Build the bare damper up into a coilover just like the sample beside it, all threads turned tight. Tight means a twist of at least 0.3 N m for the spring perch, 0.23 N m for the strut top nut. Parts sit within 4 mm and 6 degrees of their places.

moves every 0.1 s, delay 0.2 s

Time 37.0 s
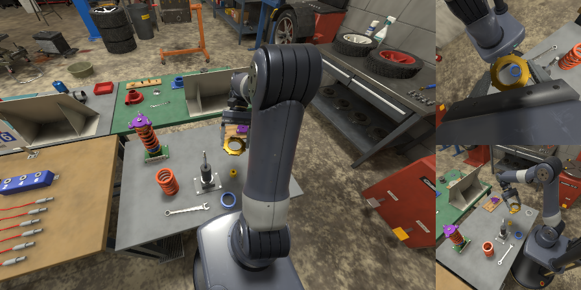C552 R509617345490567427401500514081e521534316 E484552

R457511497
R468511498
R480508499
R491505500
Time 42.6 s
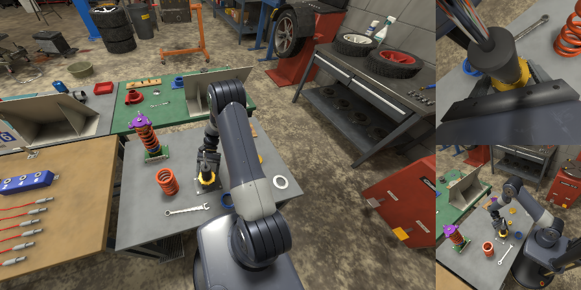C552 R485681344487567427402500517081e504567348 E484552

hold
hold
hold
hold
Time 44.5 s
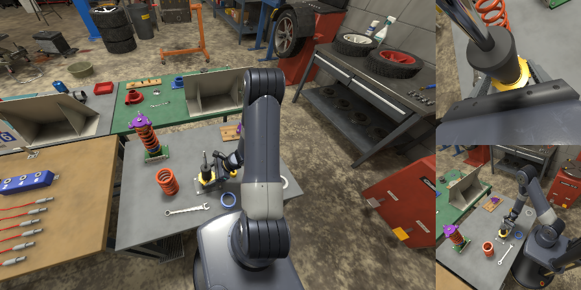C552 R483681346426567502503500600081e526557344 E484552

R503497501499527501500
R503497500499520501500
R503498499499511501500
hold
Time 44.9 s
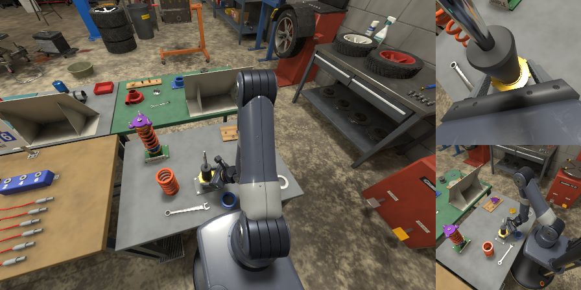C552 R483681347435567535547499589081e519559346 E484552

R503498499499501500500
hold
hold
R501497499499500501523
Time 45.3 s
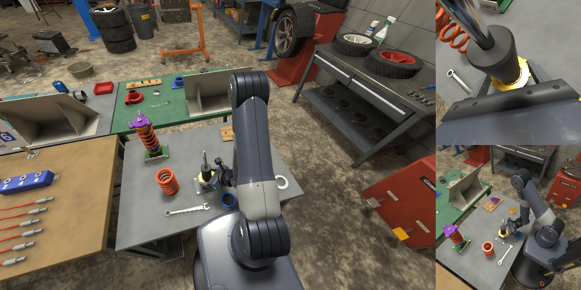C552 R483681347437567539552499585081e518560346 E484552

R499497498499499501500
R498498498500493500500
R498500499500485500500
R499500499500476500500
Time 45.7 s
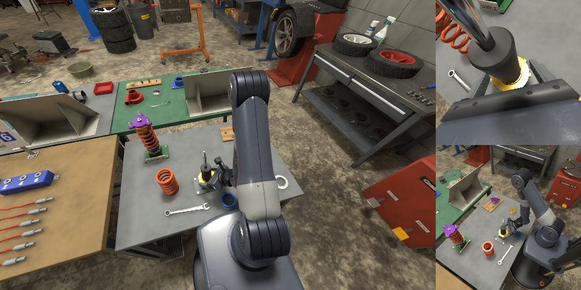C552 R483680347436567537550500586099e518559345 E484552

R500499498500468500500
R501499498500464500500
R501500498500462500500
R501500497500462500500
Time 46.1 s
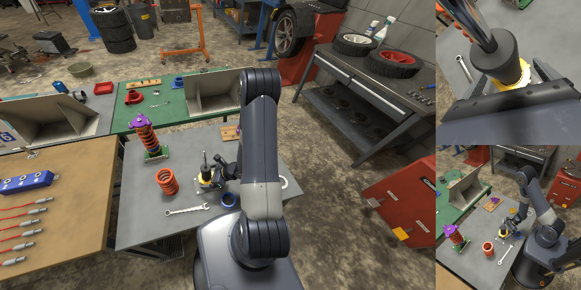C552 R482680346426567511514500599104e526556344 E484552

R502500496499461500500
R502500496499461500500
R502500497500461500500
R502500497500461500500
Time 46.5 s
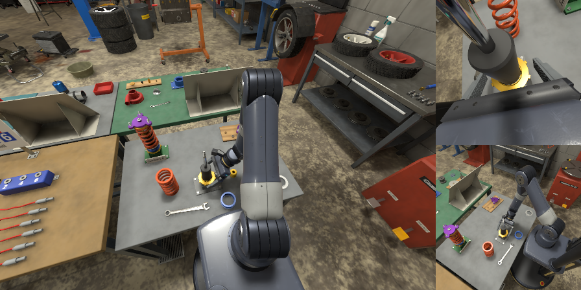C552 R483680346432567468458500591104e522559346 E484552

R502500497500462500500
R503500497500462500500
R503499498500462500500
R503500498500462500500
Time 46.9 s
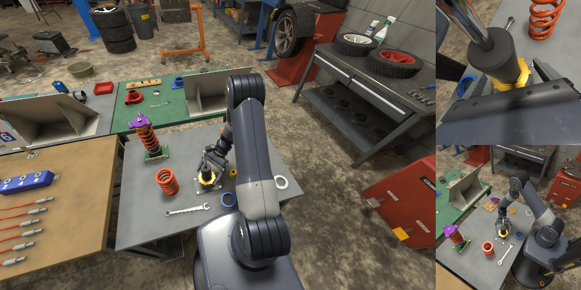C552 R484681345461567436415500552104e511564348 E484552

R502500498500462500500
R502500499500461500500
R502499499501462500500
R502499499501462500500
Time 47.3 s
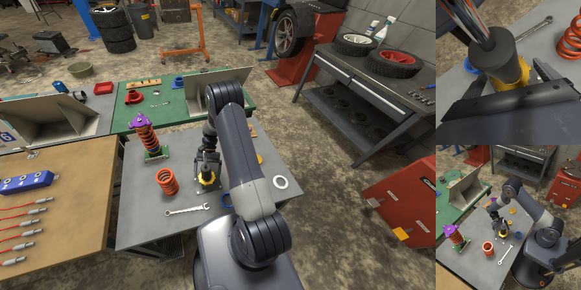C552 R485681344502567425400500497104e497569347 E484552

R502499499500462500500
R503500500500462500500
R502500501500462500500
R502499501500469500500
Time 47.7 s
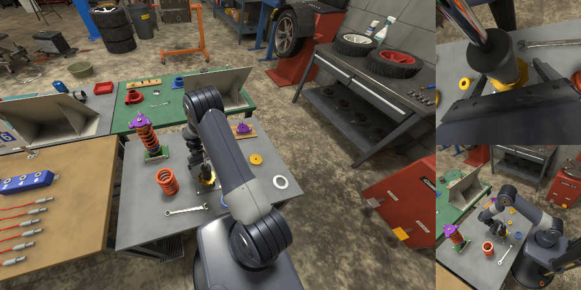C552 R486681345543567439418500443104e484570340 E484552

R502499500500478500468
R501499500500488500500
R501500499
hold
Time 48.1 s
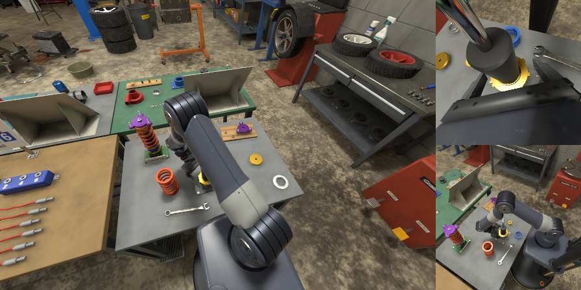C552 R486681345564567461448499415099e477568334 E484552

hold
hold
hold
R500500497500506500500
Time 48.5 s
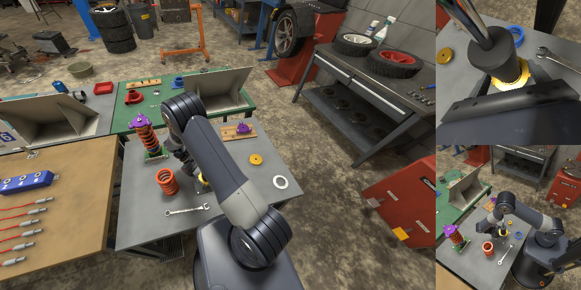C552 R486681346564567462450500414081e477568334 E484552

R500500497500514500500
R499500496500525500500
R499500496500534500500
R499500496500539500500
R499500496500540500500
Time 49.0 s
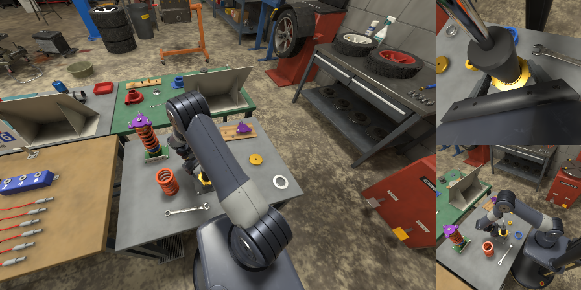C552 R486681345553566447429500429081e483570340 E484552

R498500497500539500500
R498500497500539500500
R498500498500540500500
R498499498500540500500
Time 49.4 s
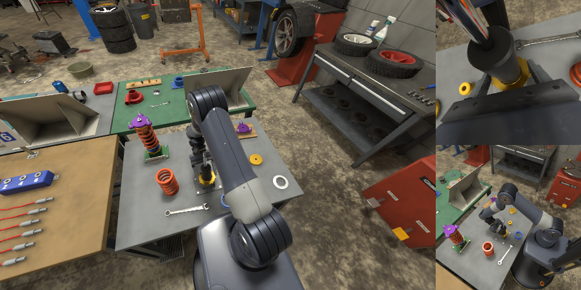C552 R485681345516567427402500479081e496569346 E484552

R498499499499539500500
R498499499499539501500
R497499499499539501500
R497499500500539500500
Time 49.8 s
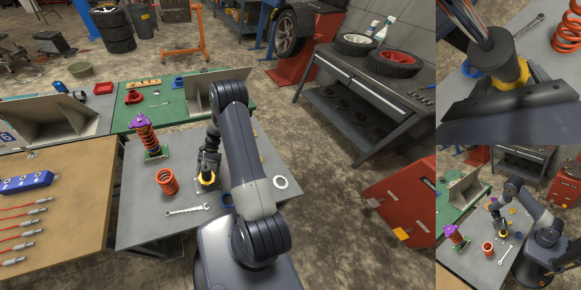C552 R484681345473567431407500537081e511565348 E484552

R497499500500539500500
R498499500500539501500
R498499501499539501500
R498499501499538501500
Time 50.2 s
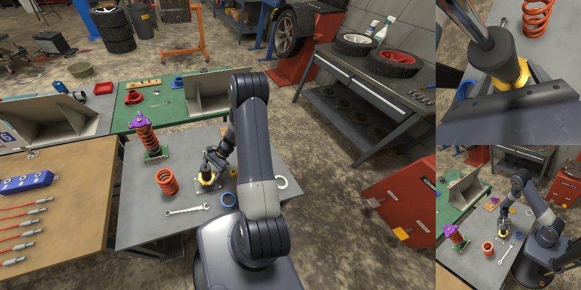C552 R483681345439567458443500582081e522559346 E484552

R498499501500538501500
R498499501499538500500
R498499501499537500500
R498499501499535501500
